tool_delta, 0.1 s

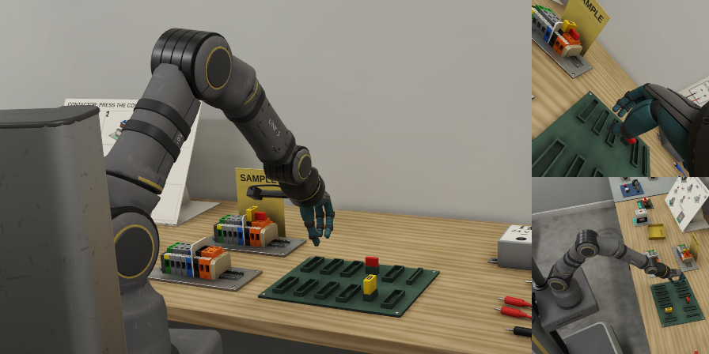R 65 475 1454, 7 99 15, 47 -16 87, 18, tips 13 24 104, 20 55 105, 6 55 105. Base. Camera 555, -2 24 97, 100 7 0

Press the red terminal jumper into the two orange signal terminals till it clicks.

R456515507499499500502t500499500i500501500m500501500 B500500500
